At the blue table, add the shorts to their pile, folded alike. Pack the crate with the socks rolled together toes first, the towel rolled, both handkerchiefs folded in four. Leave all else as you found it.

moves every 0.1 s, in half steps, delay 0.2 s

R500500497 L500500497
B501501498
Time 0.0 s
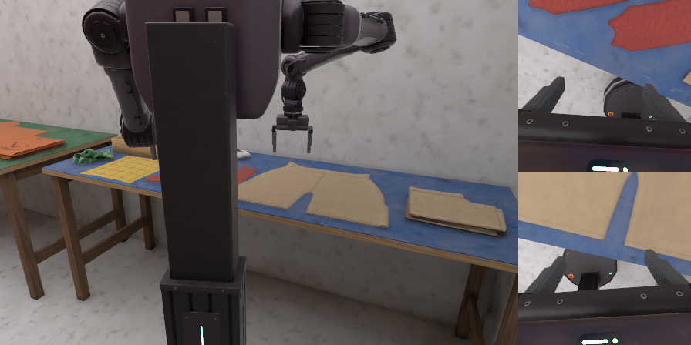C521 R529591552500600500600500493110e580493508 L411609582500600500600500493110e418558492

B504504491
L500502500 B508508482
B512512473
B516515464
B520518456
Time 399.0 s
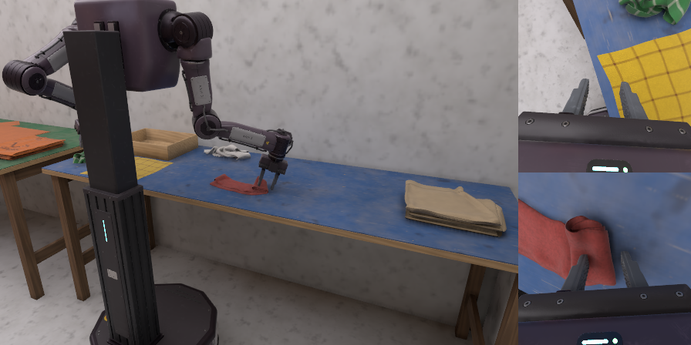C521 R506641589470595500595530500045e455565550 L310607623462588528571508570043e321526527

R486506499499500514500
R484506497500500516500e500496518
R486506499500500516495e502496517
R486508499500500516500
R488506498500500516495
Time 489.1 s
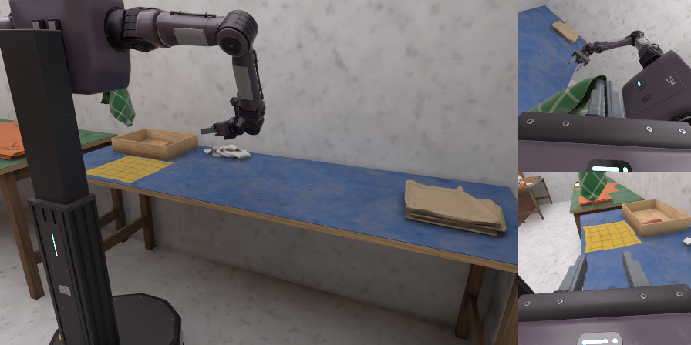C521 R453578574418524552554501584049e488494491 L348498627585518450469439427002e244490588

B473470491
B479476493
B485483495
B491490497
hold
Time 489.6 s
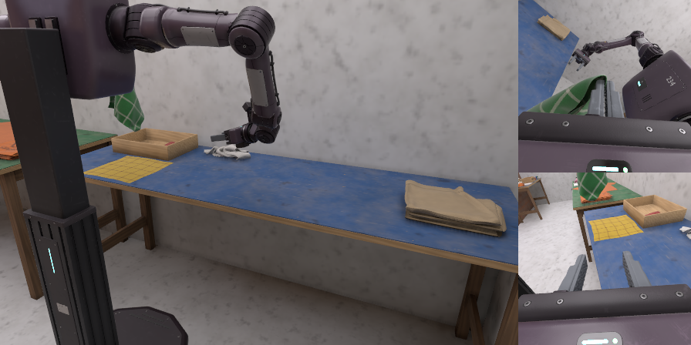C521 R464578553420524555557500582049e497494469 L360498608583518447467439428002e255490573

hold
hold
hold
hold
hold
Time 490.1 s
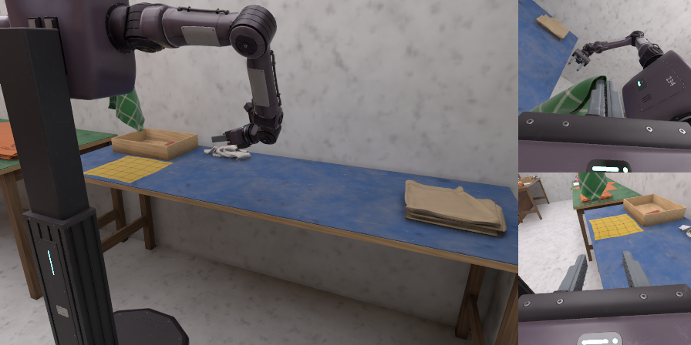C521 R464578553420524555557501582049e497494468 L360498608583517447467439428002e256490572

hold
hold
hold
hold
hold
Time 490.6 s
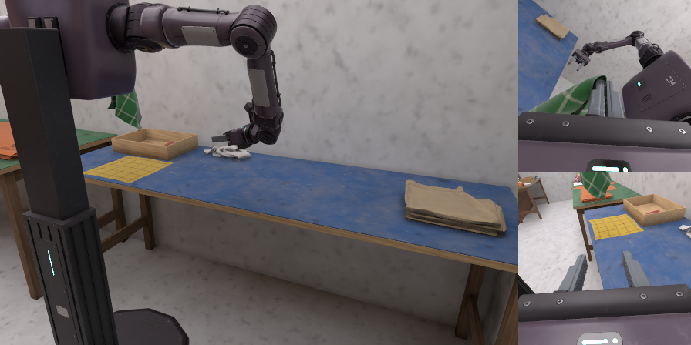C521 R464578552420524555557501582049e497494468 L361498608583517447467439428002e256490572

R498502499 L500502497
R492504506500502500500 L506506502503496500500
R486506514500504500500 L512510507507492501500
R478506521502508501500 L520514514512488502500
R470510527502510501500 L527518517514486501500
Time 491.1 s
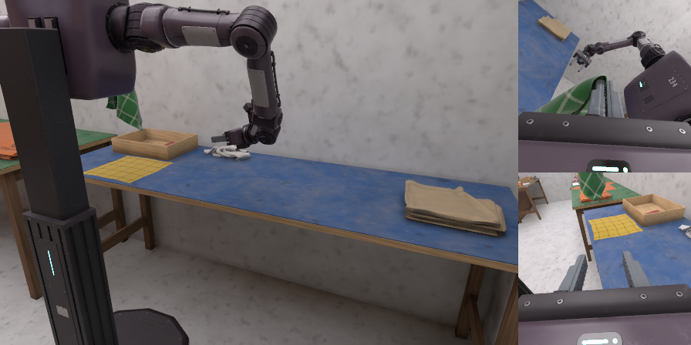C521 R463579554421524556558501582049e498494469 L362499609584519450469441426002e256490572

R467510530502512501500 L532520518514484501500
R470510533502512501500 L532520518514482501500
R470510530502512501500 L532518518514482501500
R469512531502512501500 L529518519514484501500
R469512531501512498500 L529520519516484500500
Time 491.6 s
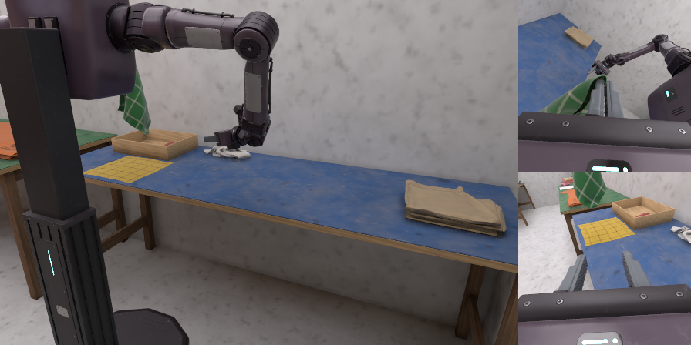C521 R455581563427522564566500575049e499497474 L371504615590526466482451415002e256490573

R469510531501510498500 L532520518516482503500
R470510530502510501500 L532520518516482503500
R470510530502512501500 L530520520514484501500
R469510531502512501500 L530520517514484501500
R469510531502510501500 L530518517514484501500
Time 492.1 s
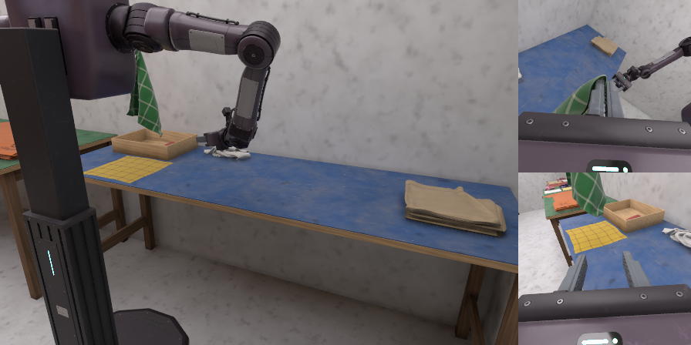C521 R447584572434521572574500568049e501502481 L380509620594531484496463407002e258491575

R470512530502510501500 L530520517514484501500
R470510530500512500500 L532520518516482500500
R469510531500512500500 L532520518517482501500
R469510531503510500500 L530518517516484503500
R470512530503510500500 L529518519514484501500
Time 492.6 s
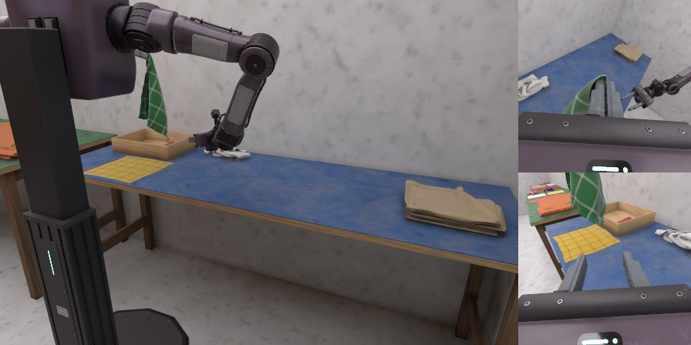C521 R438586581441520579580500560049e500509489 L389514626594533504512477403002e260491579

R470512530502512501500 L530518520514484501500
R469510531502512501500 L532520518514484501500
R469510531500512500500 L530520517514482501500
R470510530500510500500 L530518517514482501500
R470508530502510501500 L530518517514484501500
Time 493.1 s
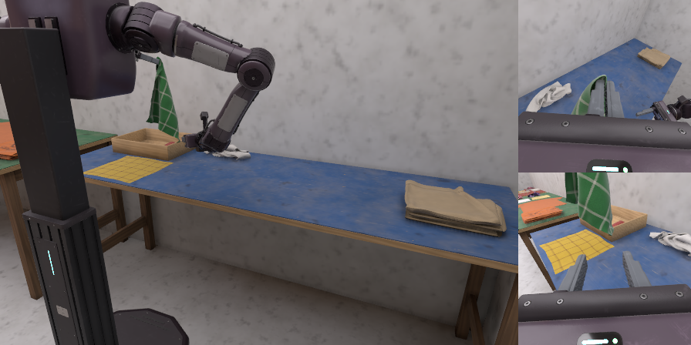C521 R430589590450518585586500551049e498518497 L397520632592533523527491404002e264493585

R477510522502510501500 L525516513513488500500e521502525
R483506517 L516512508510490500500
R491504508500502500500 L506506502
R497502500500502500500 L501502498
hold
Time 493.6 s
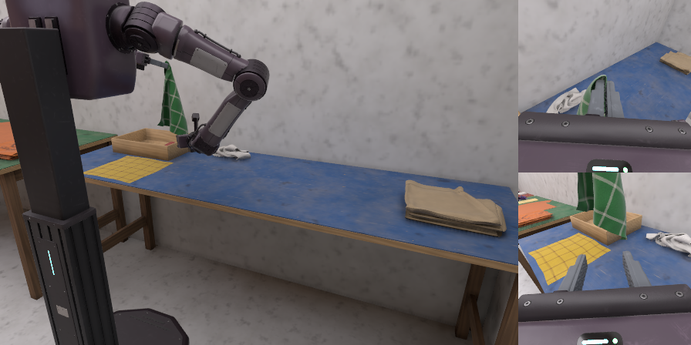C521 R425590597455517588589500545049e495524503 L403523635588531535537500407002e269495591

hold
hold
hold
hold
hold
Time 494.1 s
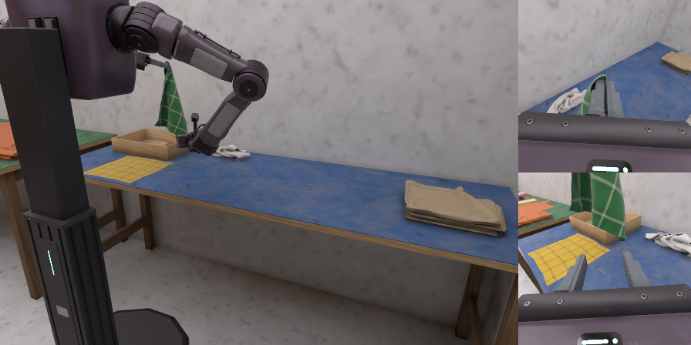C521 R425591597456517588589500545049e495524503 L403523636588531535537500407002e269494591

hold
hold
hold
hold
hold
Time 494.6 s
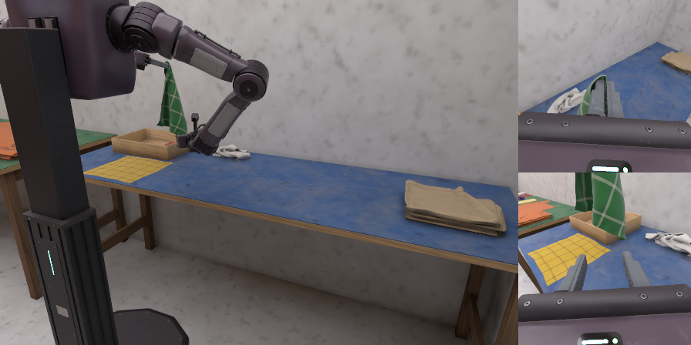C521 R425591597456517588589500545049e495524503 L403523636588531535537500407002e269494591

hold
hold
hold
hold
hold
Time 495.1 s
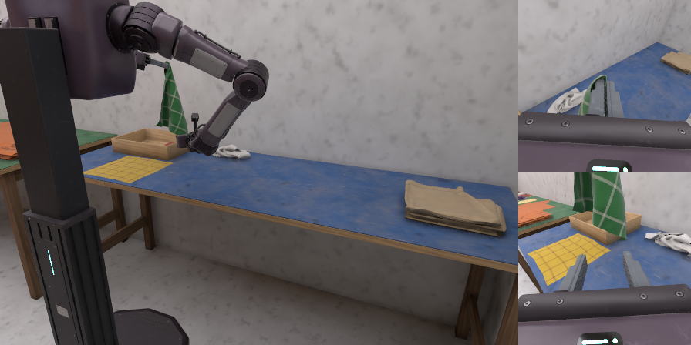C521 R425591597456517588589500545049e495524503 L403523636588531535537500407002e269494591

hold
hold
hold
hold
hold
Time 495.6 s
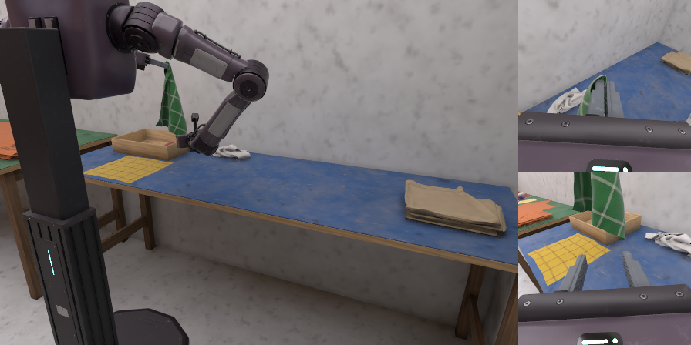C521 R425591597456517588589500545049e495524503 L403523636588531535537500407002e269494591

hold
hold
hold
hold
hold
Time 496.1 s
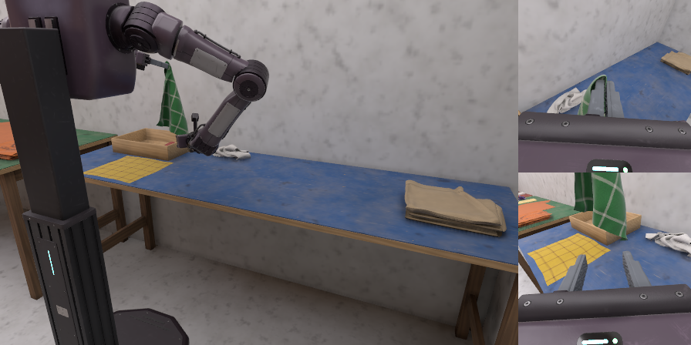C521 R425591597456517588589500545049e495524503 L403523636588531535537500407002e269494591

hold
hold
hold
hold
hold
hold
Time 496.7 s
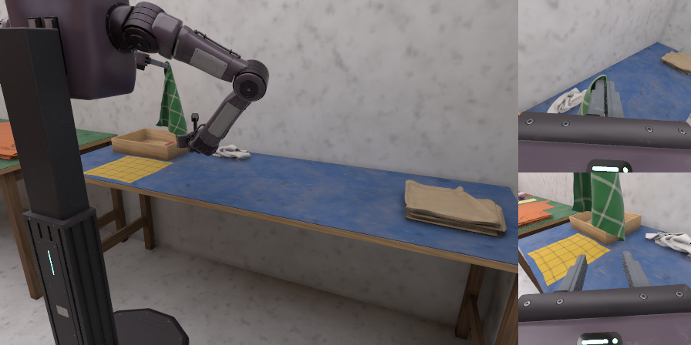C521 R425591597456517588589500545049e495524503 L403523636588531535537500407002e269494591

hold
hold
hold
hold
L500502497505500504500
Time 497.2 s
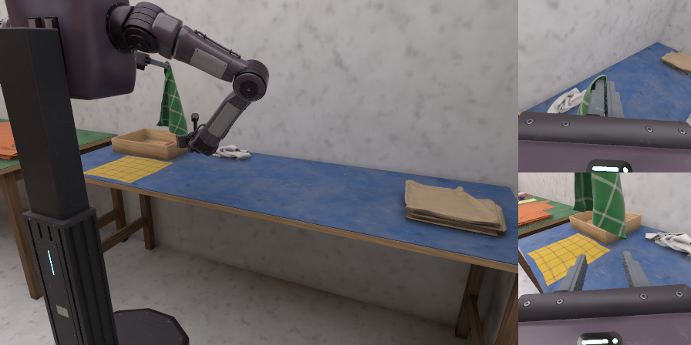C521 R425591597456517588589500545049e495524503 L403523636588531535537500407002e269494591

L500502497509502508500
L500502497517504511500
L501504498520506514500
L501504498520506517500
L501504498520504517500
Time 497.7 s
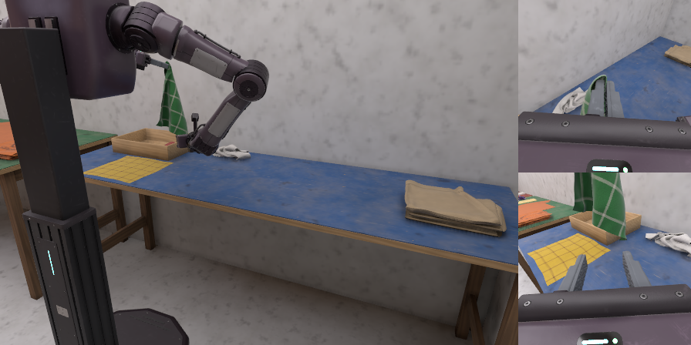C521 R425591597456517588589500545049e495524503 L403523636587533536534511407002e270494592

L500504497521504515500
L500504497521506515500
L500504497520506517500
L500504500520506517500
L501502498521506515500
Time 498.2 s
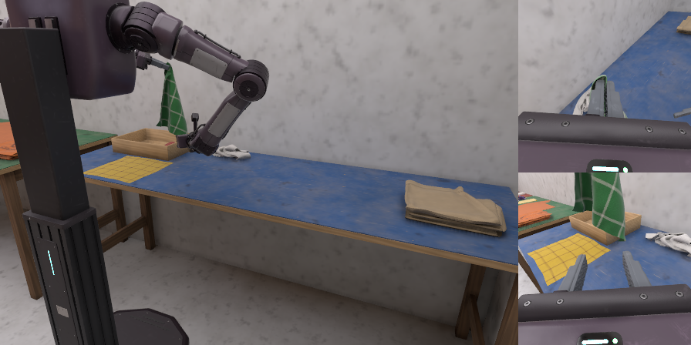C521 R425591597456517588589500545049e495524503 L404524636584539539526534409002e272493594

L501502498521504515500
L500504497521504515500
L500504497520506517500
L501504498520506517500
L501502498521506515500
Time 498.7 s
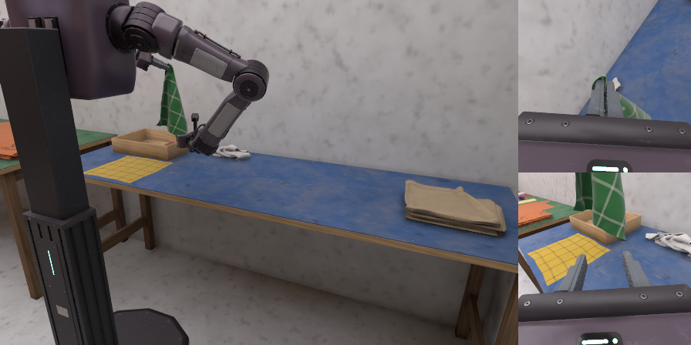C521 R425591597456517588589500545049e495524503 L404525636579543543515554417002e274492596

L500504497521504515500
L500504497521504515500
L501504498520506517500e514488509
L501504498520506517500
L501504498521506515500
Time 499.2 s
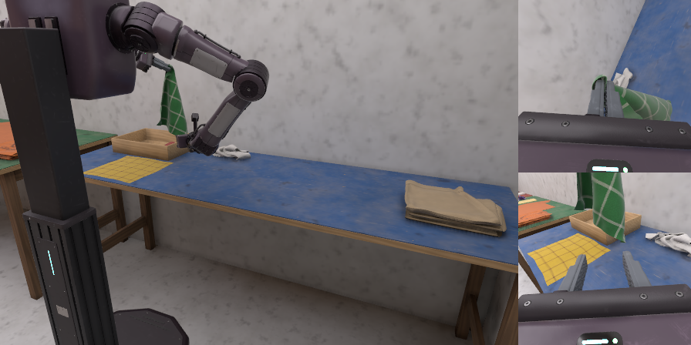C521 R425591597456517588589500545049e495524503 L405526636575546548502571429002e277490598

L500504497521506515500
L498504499520504517500
L498504499520504517500
L500504497518504512500
L500502497512504507500
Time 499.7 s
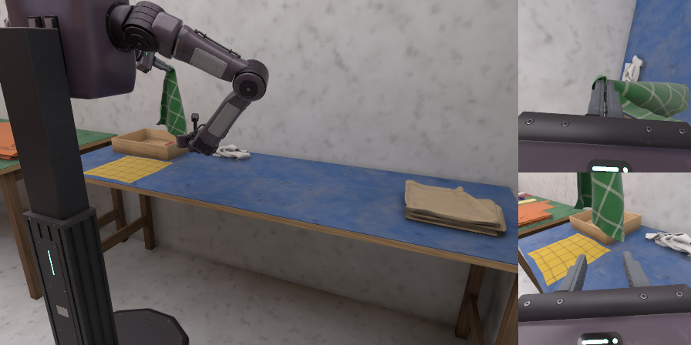C521 R425591597456517588589500545049e495524503 L405526636570547553486582445002e280489600

L500502497505502504500
hold
hold
hold
hold
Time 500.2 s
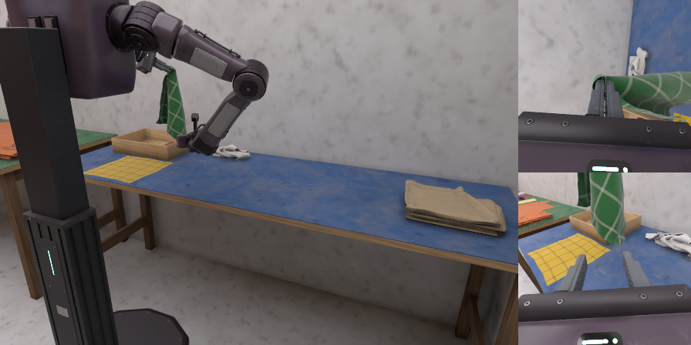C521 R425591597456517588589500545049e495524503 L405527636569547555481585451002e280489601

hold
hold
hold
hold
hold
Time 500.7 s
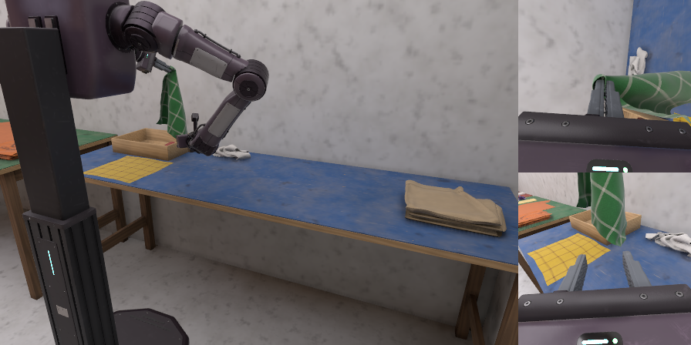C521 R425591597456517588589500545049e495524503 L405527636569547555481585451002e280489601

hold
hold
hold
hold
hold
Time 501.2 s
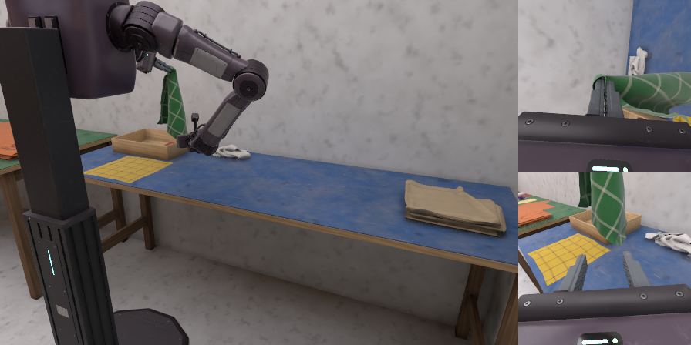C521 R425591597456517588589500545049e495524503 L405527636569547555481585451002e280489601

hold
hold
hold
hold
hold
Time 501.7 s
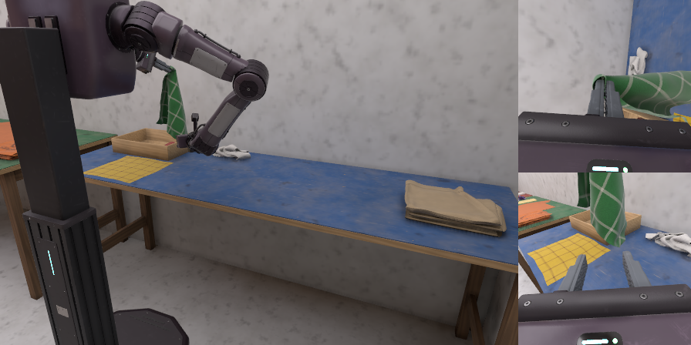C521 R425591597456517588589500545049e495524503 L405527636569547555481585451002e280489601

hold
hold
hold
hold
hold
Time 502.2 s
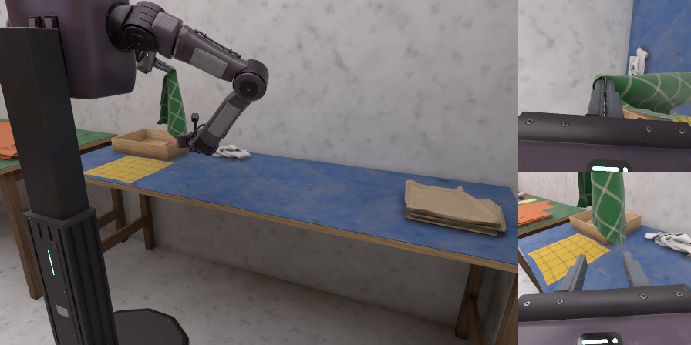C521 R425591597456517588589500545049e495524503 L405527636569547555481585451002e280489601

hold
hold
hold
hold
hold
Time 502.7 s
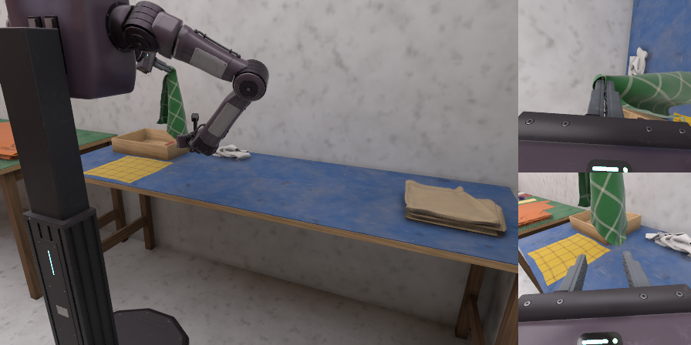C521 R425591597456517588589500545049e495524503 L405527636569547555481585451002e280489601

hold
hold
hold
hold
hold
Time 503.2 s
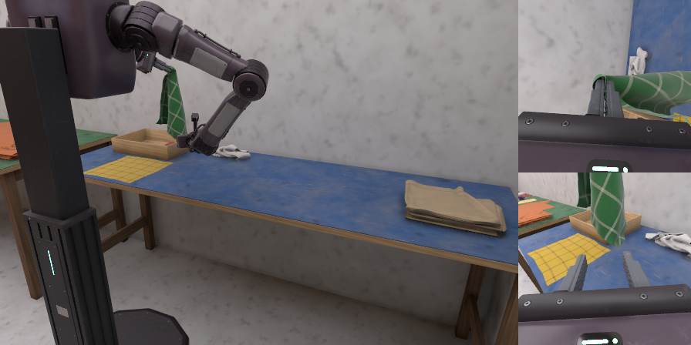C521 R425591597456517588589500545049e495524503 L405527636569547555481585451002e280489601

hold
hold
hold
hold
hold
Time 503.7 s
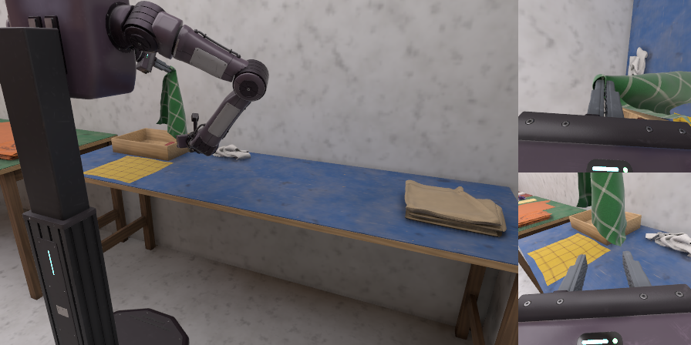C521 R425591597456517588589500545049e495524503 L405527636569547555481585451002e280489601

hold
hold
hold
R496500499500502500500 L501500498500496497500
R494500501503504500500 L504500501498492493500
R493500502503506500500 L507500501495486488500
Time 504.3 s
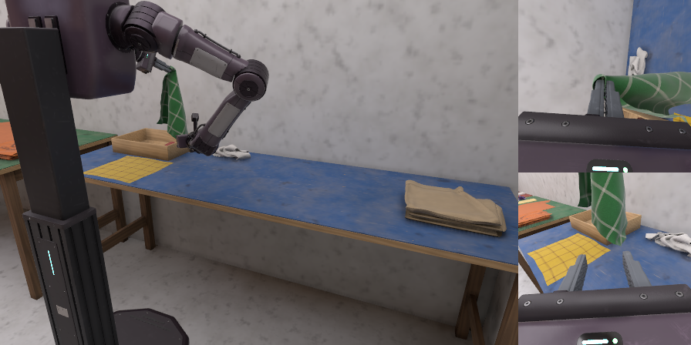C521 R425591597456517588589500545049e495524503 L405527636569547555481585451002e281489601

R492500501503508500500 L510500503493482484500
R490498502504510501500 L512500502493482484500
R489498504504510501500 L510500503493482484500e520502514
R490498502504508501500 L510500503493480484500
R490498502504508501500 L510500503493480484500
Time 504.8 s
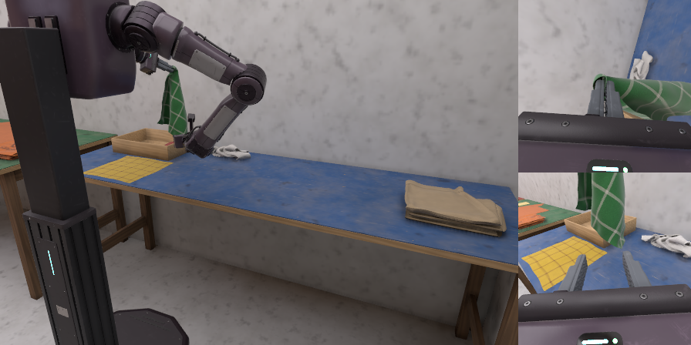C521 R422590598462514591592500538049e492529504 L408527637566542562500583444002e285491604

R490500502503510500500e487514513 L510500503493482484500
R490498502503510500497 L510500503493482484500
R489498504504508501500 L510500503493480484500
R489498504503508503500 L512500502493480484500
R490498502503510503500 L512500502493482484500
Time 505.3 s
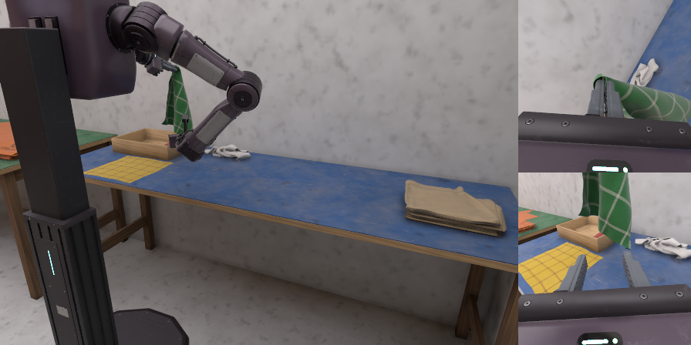C521 R420589599470511595595499530049e489534506 L411526639560537571523577440002e292493608

R492498504504510501500 L510500503493482484500
R489500504503510500500 L510500503493480484500
R489500504503510500500 L510500503491480482500
R489498501504508501500 L510500503493482484500
R490498502504508501500 L510500503493482484500
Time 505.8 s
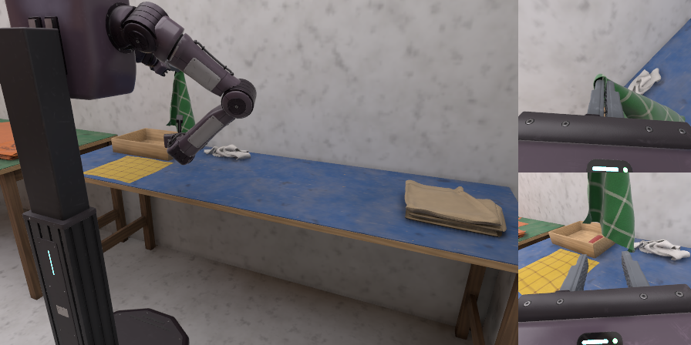C521 R417588601479508597598499521046e484539507 L414526640552534579545567441002e301500611

R490498502504510501500 L512500502493480484500
R490498502504510501500 L510500503493480484500
R490498502503508500500 L510500503493482484500
R489500504503508500500 L512498502493482484500
R491498505504510501500 L512498502493480484500
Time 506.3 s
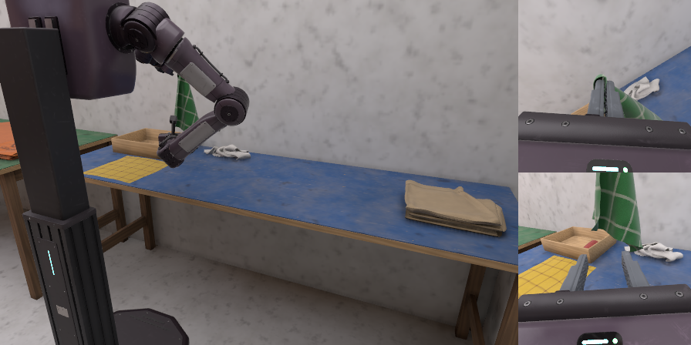C521 R415588602487504599599499513046e479544508 L418526642542533585565554447002e311512610

R489498504504510501497 L510500503493480484500
R490498502504510501500 L510500503494482482500
R490500502503508500500 L509500502494482482500
R490500502502506501500e481518492 L507500501495486488500
R494498501502506501500e485516487 L506500499496490492500
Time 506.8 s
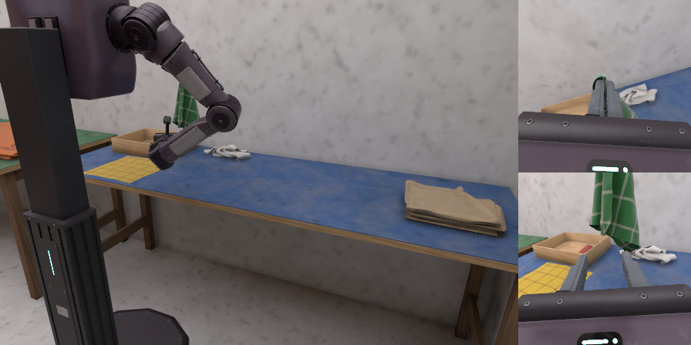C521 R412587603495501600600500505046e473550510 L421526643532533589581538456002e320521609

L504500498498494496500
L500500497500498497500
R498502499
hold
hold
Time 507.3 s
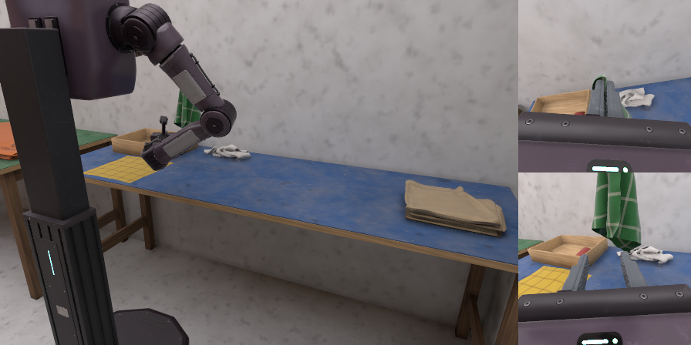C521 R411587604499500600600500501043e471552508 L422525644528534590586532461002e322522608

hold
hold
hold
hold
hold
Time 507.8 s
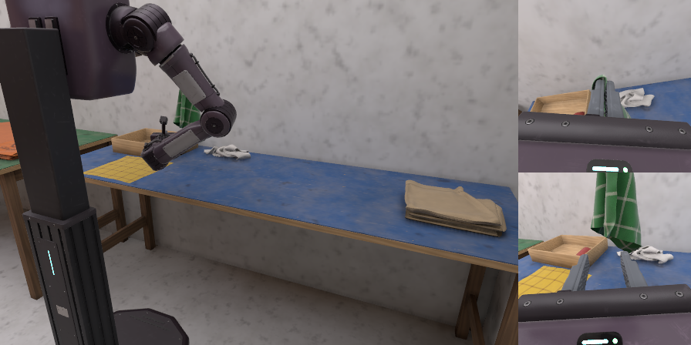C521 R411587604499500600600500501043e470552508 L422525644528534590586532461002e322522608

hold
hold
hold
hold
hold
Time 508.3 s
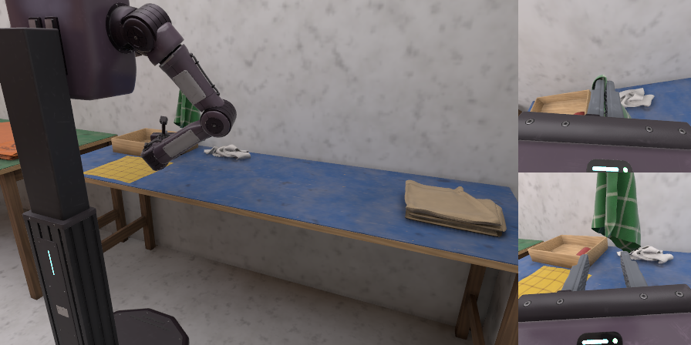C521 R411587604499500600600500501043e470552508 L422525644528534590586532461002e322522608

hold
hold
hold
hold
hold
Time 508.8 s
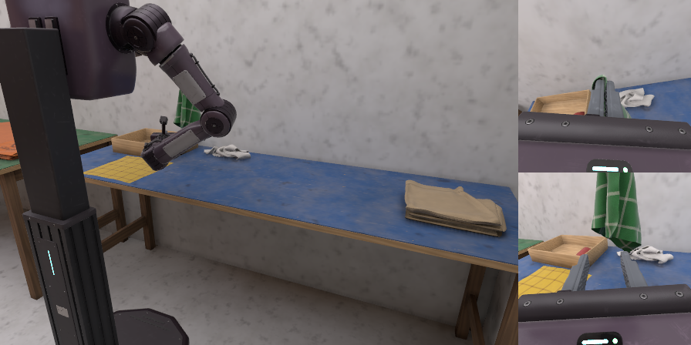C521 R411587604499500600600500501043e470552508 L422525644528534590586532461002e322522608

hold
hold
hold
hold
hold
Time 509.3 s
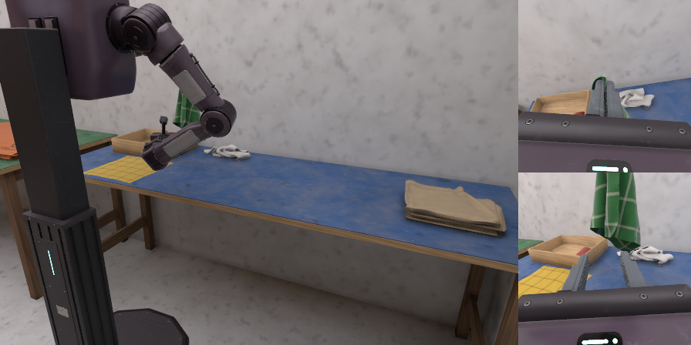C521 R411587604499500600600500501043e470552508 L422525644528534590586532461002e322522608

hold
hold
hold
hold
hold
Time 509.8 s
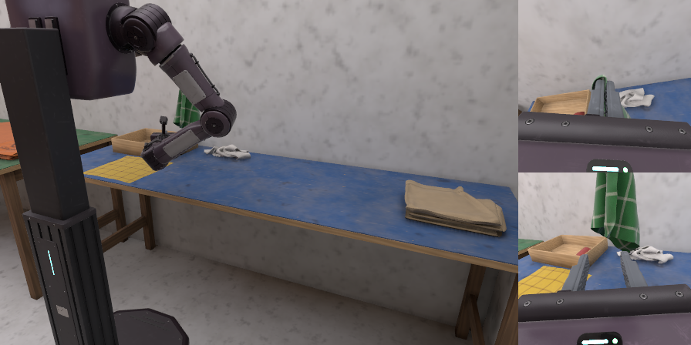C521 R411587604499500600600500501043e470552508 L422525644528534590586532461002e322522608

hold
hold
hold
hold
hold
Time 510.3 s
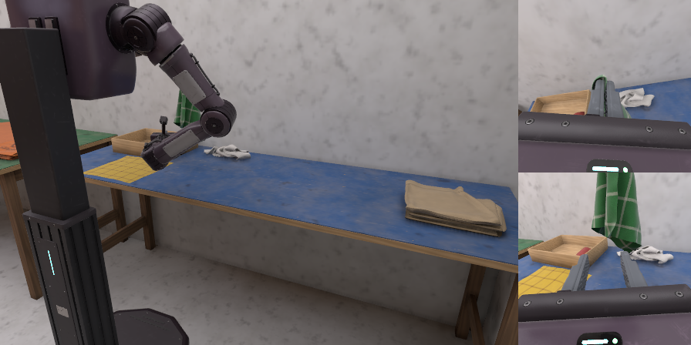C521 R411587604499500600600500501043e470552508 L422525644528534590586532461002e322522608

hold
R501500506
R501498514500502500497
R501494524500504500500
R499492530500504500500
R497492532500504500500
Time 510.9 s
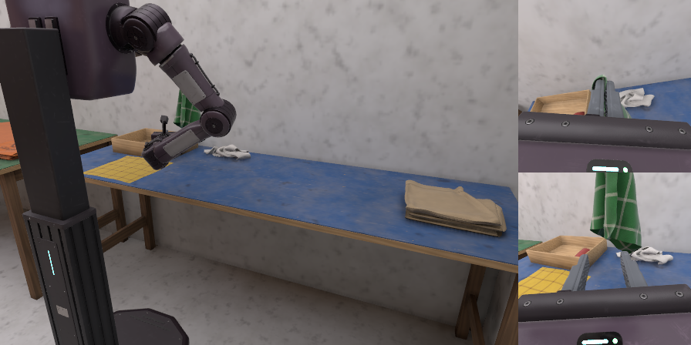C521 R412586607500500600600500500043e470552509 L422525644528534590586532461002e322522608

R500492531500504500496
R502494533500504500500
R500492531500504500500
R501494524500504500500
R500496516
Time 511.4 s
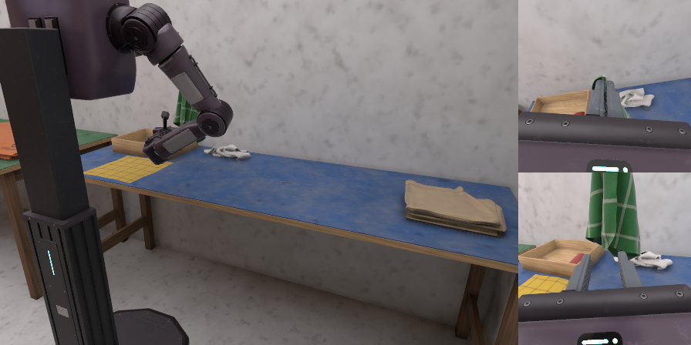C521 R412583616504500600600500496036e467553514 L422525644528534590586532461002e322522608

R499498507500502500500
hold
hold
hold
hold
